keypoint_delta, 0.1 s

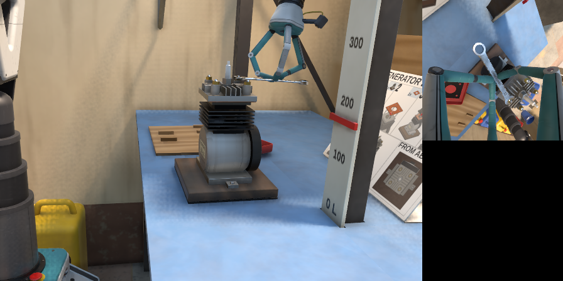R 150 140 907, -17 93 -32, -84 -31 -44, 6, tips 0 -4 166, 15 9 169, -6 2 167. Camera 1121, 1 29 96, 100 -5 0

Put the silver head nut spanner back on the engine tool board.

R503499503497499497507502501t500504498i492495495m507497495
